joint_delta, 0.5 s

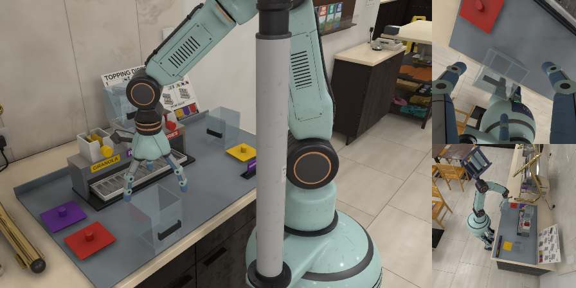R joints -42 5 126 -5 46 134, 271 235 188, 1 0 -100, 2 -100 0, 141, tips 0 -78 146, 68 39 147, -68 40 147. Torso joints 310. Base. Camera -338 643 698, 61 -63 -49, -72 -70 1

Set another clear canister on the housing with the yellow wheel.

R494511520501470507499t500500501i500500500m500500500
